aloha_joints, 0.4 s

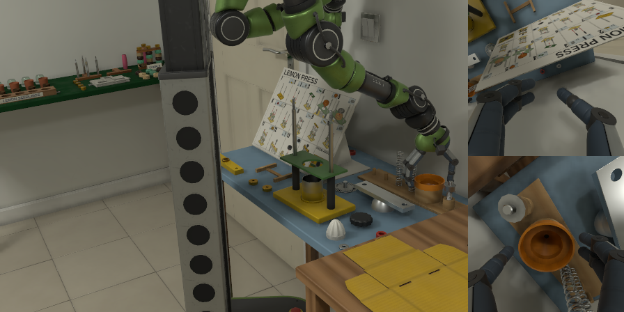R joints -27 14 48 -32 -28 -133, 518 -31 65, 0 0 -100, -100 -7 0, 96, tips 0 -57 145, 12 56 146, -12 56 146. L joints 15 -21 132 -40 -100 -112, 304 351 342, 0 0 -100, -7 100 0, 32, tips 0 25 146, 12 -24 146, -12 -24 146. Torso joints 837. Base. Camera 59 -1466 732, -5 93 -37, 100 2 -7
[0.257, -0.360, 2.308, -0.693, -1.744, -1.957, 0.25, 0.000, 0.025, 0.146, 0.012, -0.024, 0.146, -0.012, -0.024, 0.146, -0.466, 0.239, 0.840, -0.562, -0.481, -2.324, 0.76, 0.000, -0.057, 0.145, 0.012, 0.056, 0.146, -0.012, 0.056, 0.146, 0.837, 0.000, 0.000, 0.000]

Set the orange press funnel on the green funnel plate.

[0.257, -0.359, 2.308, -0.693, -1.744, -1.957, 0.26, 0.000, 0.025, 0.145, 0.012, -0.024, 0.147, -0.012, -0.024, 0.147, -0.466, 0.239, 0.840, -0.562, -0.481, -2.324, 0.46, 0.000, -0.032, 0.144, 0.012, 0.035, 0.146, -0.012, 0.034, 0.146, 0.837, 0.000, 0.000, 0.000]
